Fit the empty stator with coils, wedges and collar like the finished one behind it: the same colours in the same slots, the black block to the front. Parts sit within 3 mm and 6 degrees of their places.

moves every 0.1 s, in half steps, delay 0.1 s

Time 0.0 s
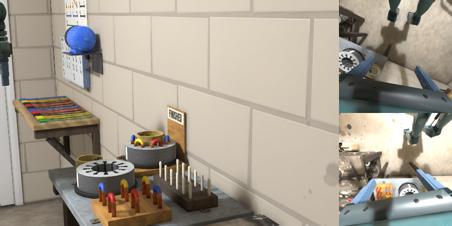C512 R387550552500600500441500580110e344506491 L365556647499600500441500581110e307511692

hold
B502499499
B507495497
B514489493
B521482490
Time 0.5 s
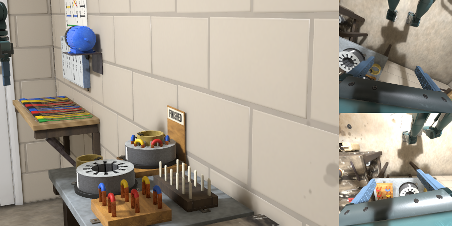C512 R389549551500600500441500581110e345506491 L367555647499600500442500581110e308511692

B528477487
B533473484
B538469481
B542466479
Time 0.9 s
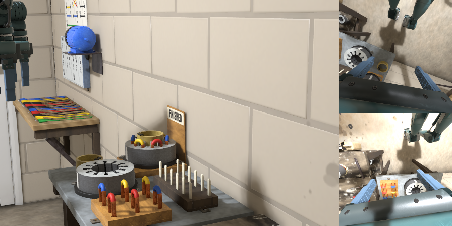C512 R403550545500600500444500583110e355506488 L385556642499600500445500584110e326511690

B544464478
B546463478
B547462477
B546462477
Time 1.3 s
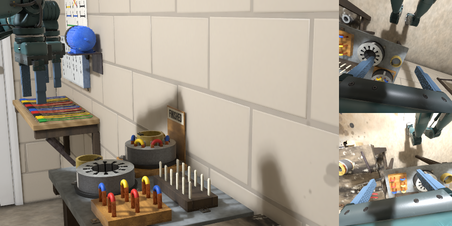C512 R424550535500600500450500587110e372506481 L412556633499600500451500587110e356511685

B544463478
B542465479
B539468481
B535472483
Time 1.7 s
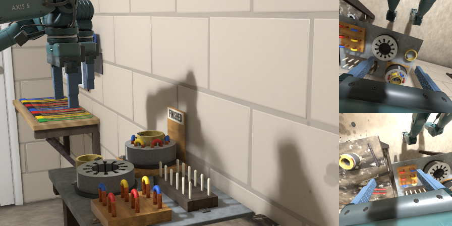C512 R446550523500600500456500590110e392506471 L441556621499600500457500590110e392511676

B529477486
B523482489
B516487492
B509493496
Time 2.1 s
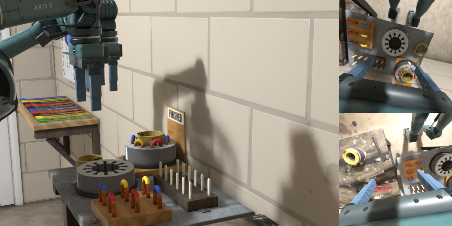C512 R457550516499600500459500591110e401506467 L456556614499600500460500592110e408511671

hold
hold
hold
hold
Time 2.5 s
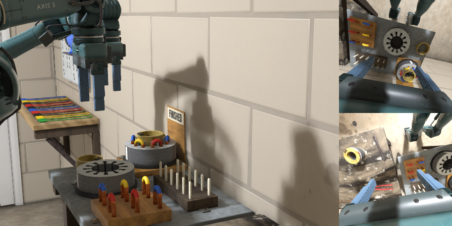C512 R457550516500600500459500591110e402506467 L456556614499600500461500592110e409511671

hold
R500500500500500500460 L486510518500486500500
R500500500500500500460 L471518539500470500500
R500500502500500500460 L464526552500462500500
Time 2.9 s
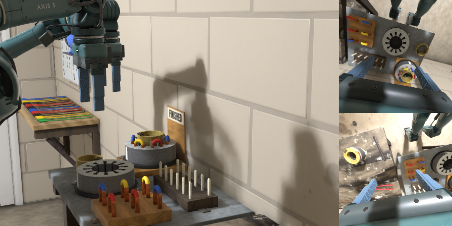C512 R457550516500600500459500591096e402506467 L453557618499600500451500587110e407511675

R500500502500500500460 L461530556500460500500
R500500500500500500460 L459532558500460500500
R500500500500500500460 L459532558500462500500
R500500500500500500460 L459532558500460500500e454506553
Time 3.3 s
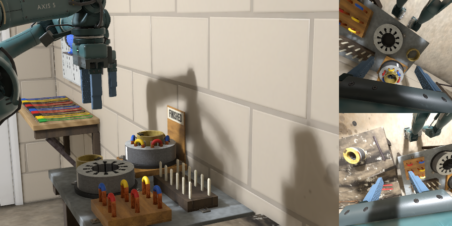C512 R457550516500600500459500591064e402506467 L446563628499600500431500572110e401513685

R500500500500500500464 L459532556500460500500e450506551
L459530556500462500500e450508547
L459530558500462500500
L459530558500460500500
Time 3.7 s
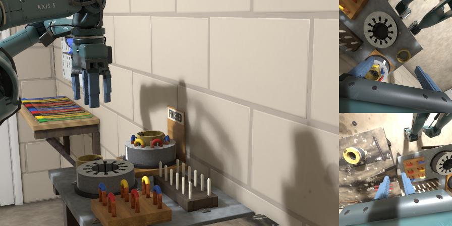C512 R457550516500600500459500591024e402506467 L436571642500600500411500546110e388515698

L459532560500460500500
L459530558500462500500
L459528558500460500500
L459526560502460500500
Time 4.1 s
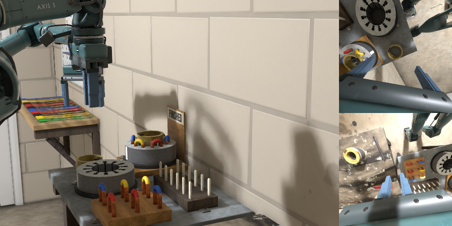C512 R457550516500600500460500591024e402506467 L428577652500600500403500522110e378519705

L459524560502460500500e434516529
L457524559500460500500e429518526
L457520561500462500500e425522524
L454518563500462502500e425526520
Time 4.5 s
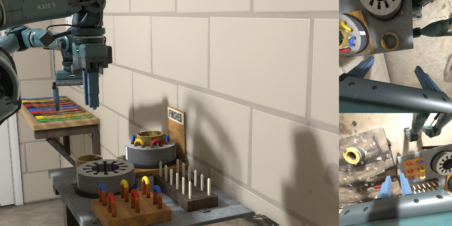C512 R457550516500600500460500591024e402506467 L419582664500600500400500493110e364523712

L457512561500460500500
L464508552500462500500
L472504537500468500500
L486502520502480500500
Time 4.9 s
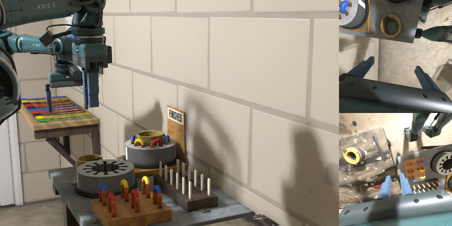C512 R457550516500600500460500591024e402506467 L411584676500600499406500466110e348528715

L495500507
hold
hold
hold
R500504498502498500500
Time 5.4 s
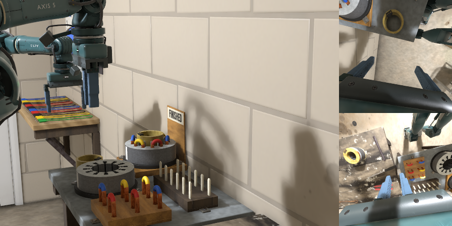C512 R457550516500600500459500591024e402506467 L409584678500600500408500460110e345530716

R500512498504496500500
R502524498506492503500
R502534500510488503500e512544481
R504542504512482503500e517556478
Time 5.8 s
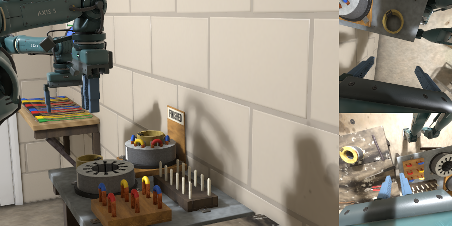C512 R458553516498600503456496590024e402508465 L409584678500600500408500461110e345530716

R503550510514476504500e521564478
R504554521516472504500e528566483
R504558535516466502500e538572488
R505560547514460502500e547574493
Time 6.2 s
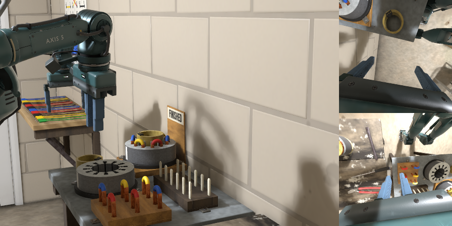C512 R458564519494599514440486579024e407522461 L409584678500600500408500461110e345530716

R504560557514454500500e558572505
R500556568512448497500e565568512
R497550576509444495500e572556520
R495542580505442493500e577546533
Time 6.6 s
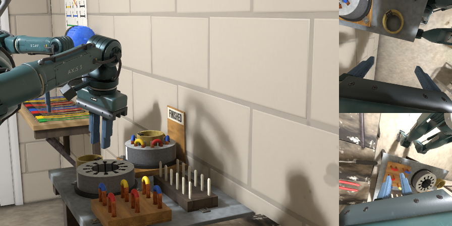C512 R459577534489597520414480547024e422539463 L409584678500600500408500461110e345530716

R493536580503438490500e578534539 Le500498498
R489530575499438490500e575518545 Le498498500
R490524569495440487500e575504549
R489520561494444485500e565494550 Le500500500
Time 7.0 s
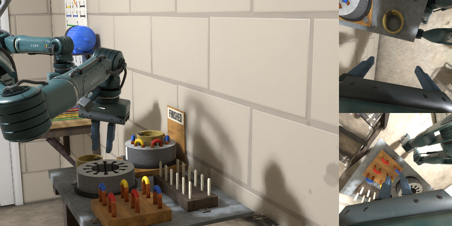C512 R457584550488598514401487505024e439544472 L409584678500600500408500461110e345529716

R488516549494450485500e555488547
R489512541491454487500e547480544 Le500500500
R492510531489460487500e540480541
R497506524491468489500e530478536
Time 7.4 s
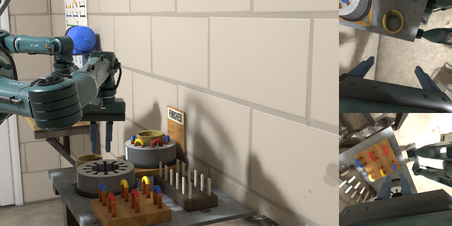C512 R455587559495600504404497471024e449541482 L409584678500600500408500461110e345529716

R498504516493476491500e520480522
R499502508495484493500e512486516
R498502504e507494511
hold
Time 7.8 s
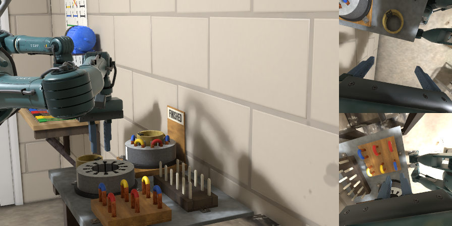C512 R454587561500600500409500459024e452538486 L409584678500600500408500461110e345529716

R500500500500500500500
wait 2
R500524500
R500548500
R500562500500498500500
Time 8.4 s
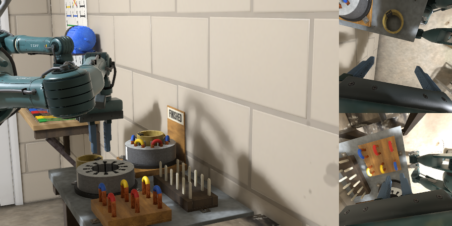C512 R454589561500600500409500459024e452538486 L409584678500600500408500461110e345529716

R500564500
R498558500
R500544502
R500524502
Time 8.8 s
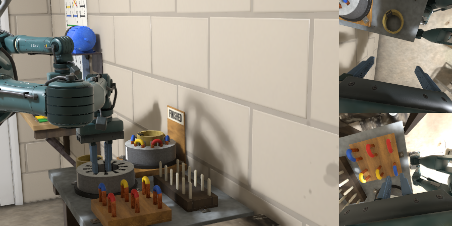C512 R454602561500600500409500459024e453543486 L409584678500600500408500461110e345529716

hold
hold
hold
R500518498
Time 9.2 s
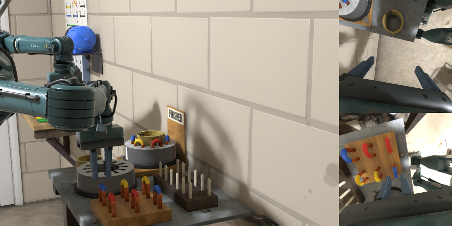C512 R454605562500600500409500459024e453544486 L409584678500600500408500461110e345529716

R500534498
R498536498
R500524500
R500514500
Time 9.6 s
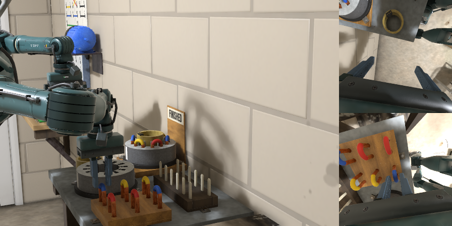C512 R454611561500600500409500459024e453546486 L409584678500600500408500461110e345529716

hold
hold
R500498500500500500477
hold
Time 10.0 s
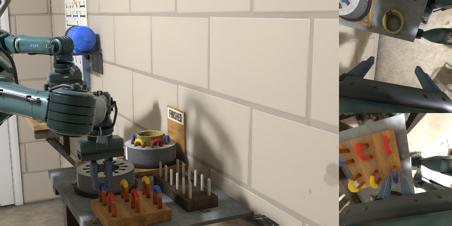C512 R454612561500600500409500459024e453547487 L409584678500600500408500461110e345529716

R500500500
hold
R500498500
R500488500
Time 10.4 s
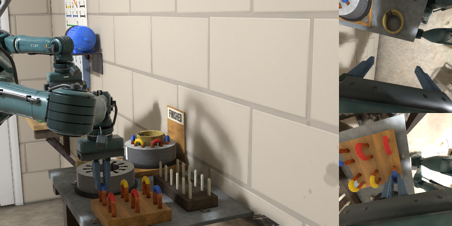C512 R454612561500600500409500459011e453547487 L409584678500600500408500461110e345529716

R500470500e500482500
R500446500
R500428502500502500500
R494422515500510500500
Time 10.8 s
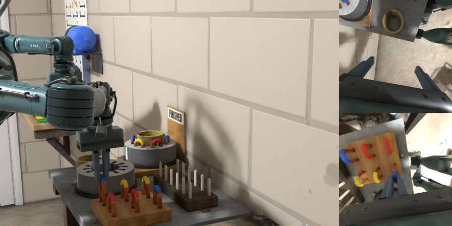C512 R454604561500600500409500459011e453544486 L409584678500600500408500461110e345529716

R488426533500518500500
R479440560500522500500
R470456583500524500500e550468588
R465474597500526500500
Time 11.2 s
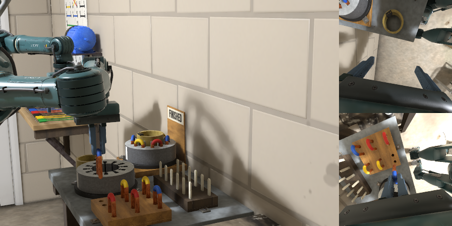C512 R451590570500600500404500471011e457538493 L409584678500600500408500461110e345529716

R464486601502526500500
R464496603502524500500
R462504600500524500500
R462510600500524500500e515492616
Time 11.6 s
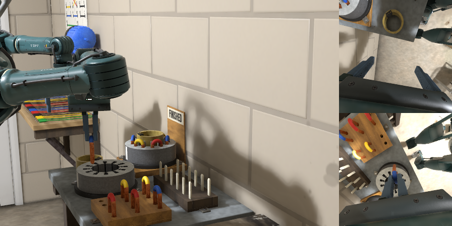C512 R443587591500600500401500489011e467534517 L409584678500600500408500461110e345529716

R465514599502524500500e506496609
R470514583502524500500e497496592
R479512562502522500500
R490506531
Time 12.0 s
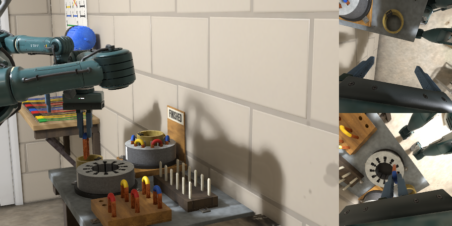C512 R436590610500600500400500506011e468533540 L409584678500600500408500461110e345529716

R497502510500504500500
hold
hold
R502518498 L500500500
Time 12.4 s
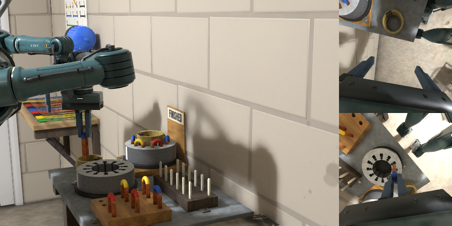C512 R435591613500600500400500510011e468533545 L409584678500600500408500461110e345529716

R502534498500500502500
R502540500
R500536500
R500536500
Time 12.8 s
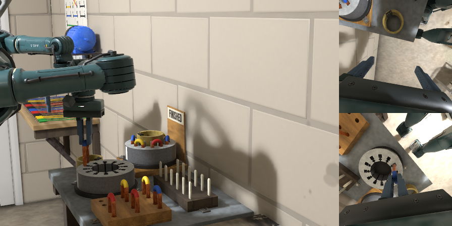C512 R436597613499600500400499510011e468536545 L409584678500600500408500461110e345529716

R500538500
R500542500
R500546500
R500540500
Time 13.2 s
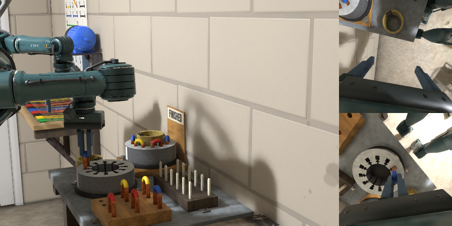C512 R436606612499600500400499510011e468541545 L409584678500600500408500461110e345529716

R500530500
R500516500
hold
hold
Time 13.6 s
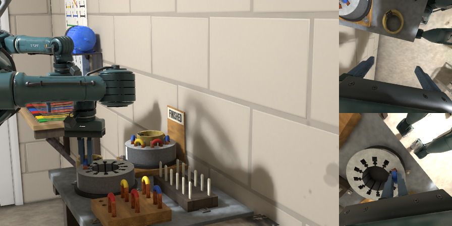C512 R436611613499600500400499510011e468545545 L409584678500600500408500461110e345529716

hold
R498504500500500500510
hold
hold
hold
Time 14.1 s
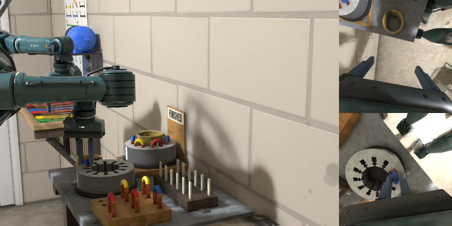C512 R436611613499600500400499510021e468545546 L409584678500600500408500461110e345529716

R500490500
R502476500
R502462500
R500456500e500468496
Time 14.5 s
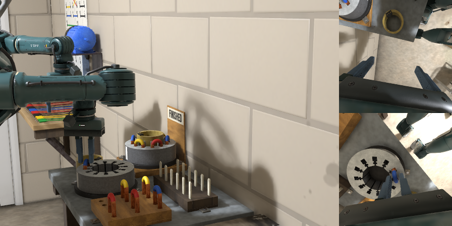C512 R436609613499600500400499510021e468544545 L409584678500600500408500461110e345529716

R510460485500496500503e502474480
R526474463500486500500e503482454
R543488439500478500500
R553498426500476500500
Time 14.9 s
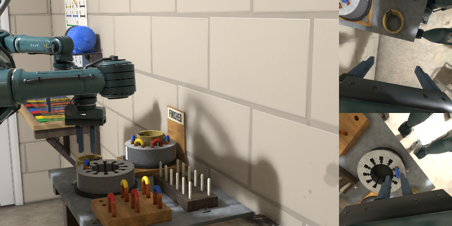C512 R438601609500600500400500506024e469539541 L409584678500600500408500461110e345529716

R558500420500476500500
R558506418498476500500
R558508418498476500500
R558510418498474500500
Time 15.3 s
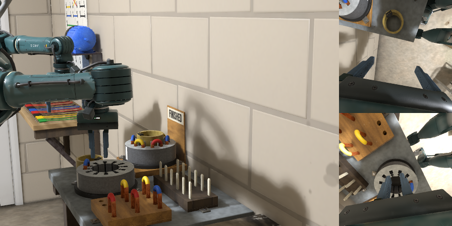C512 R450601593500600500401500488024e468539520 L409584678500600500408500461110e345530715

R558510420500474500500e472502414
R556512420500476500500e467500420
R551512427500476500500e468500432
R541510442500476498500
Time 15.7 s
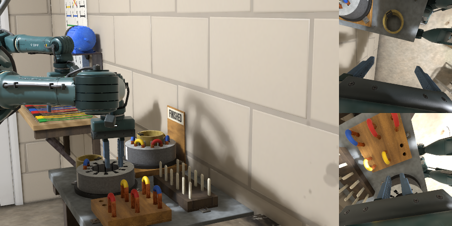C512 R462603576499600500405499470024e462540501 L410584678500600500408500461110e345529716

R528504463500482498500
R512504483
R502502496
hold
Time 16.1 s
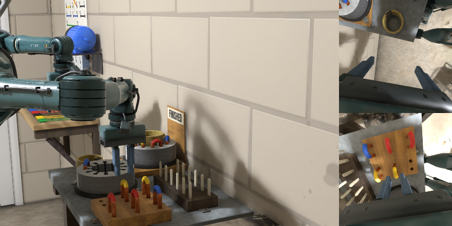C512 R468605567500600500409500459024e457541493 L409584678500600500408500461110e345529716

hold
hold
hold
R500498502
hold
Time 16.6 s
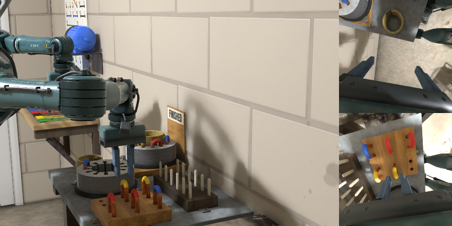C512 R468605567500600500409500459024e458541493 L409584678500600500408500461110e345529716

R500500502
hold
hold
R500518498
R500536498
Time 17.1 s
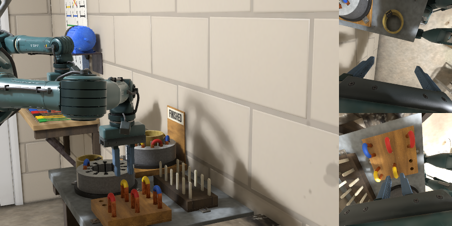C512 R468605568500600500409500459024e458541494 L409584678500600500408500461110e345529716

R500538498
R500526500
R500512500
hold
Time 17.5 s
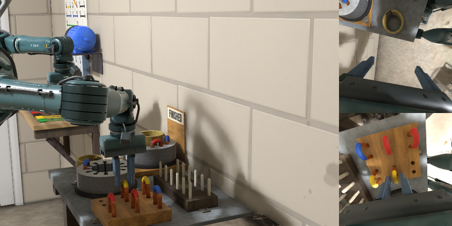C512 R468612567500600500409500459024e458544494 L409584678500600500408500461110e345529716

hold
R500500500500500500476
hold
hold
hold
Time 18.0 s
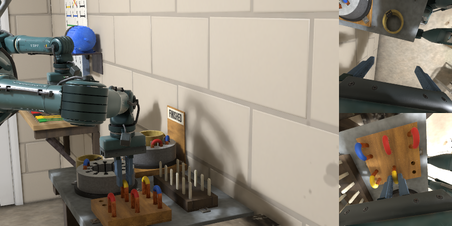C512 R468612567500600500409500459012e458544494 L409584678500600500408500461110e345529716

hold
hold
R500494500
R500480500
R502458500
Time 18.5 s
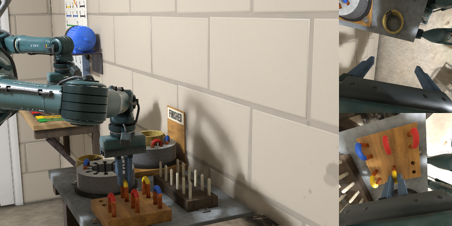C512 R468611567500600500409500459011e458544494 L409584678500600500408500461110e345529716

R502436500
R499422508500496500500
R495422524500486502500e510462521
R490432549500478502500e523464547
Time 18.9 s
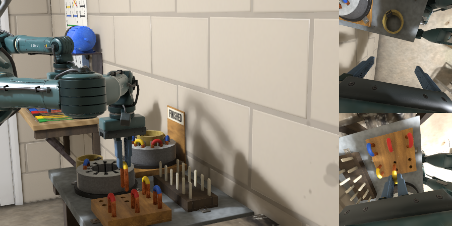C512 R468596569500600500411500455011e458538495 L409584678500600500408500461110e345529716

R487446579500476500500
R482466601500476500500
R481482609500476500500
R479494610500474500500
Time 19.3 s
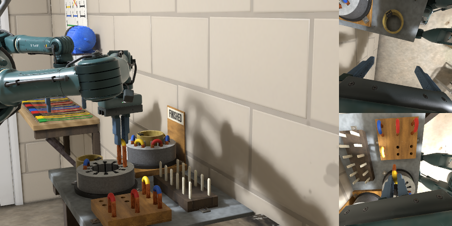C512 R465588585499600499419499442011e464534507 L409584678500600500408500461110e345529716

R479500608500474498500e520494609
R481506609502476498500e510492608
R481510609502476500500
R483514599500476500500
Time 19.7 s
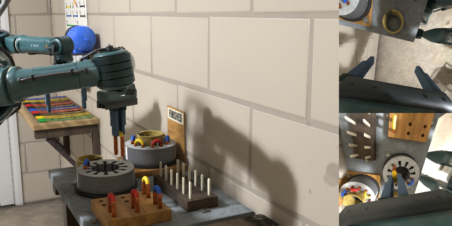C512 R461588608500600499431499428011e468532531 L409584678500600500408500461110e345529716

R487512577500478500500
R492510549502484500500
R498504520502492500500
hold
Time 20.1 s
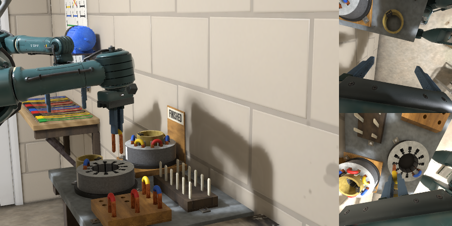C512 R458591623499600499441499419011e467534548 L409584678500600500408500461110e345529716

hold
hold
hold
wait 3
R500518500
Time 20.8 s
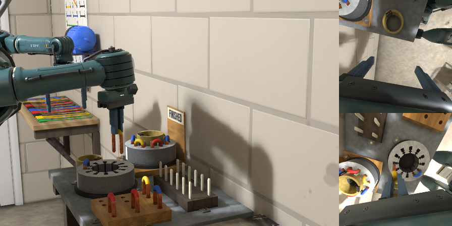C512 R458591623499600499442499419011e467534548 L409584678500600500408500461110e345529716

R502536500
R502542500
R500536500
R500536500e500508502
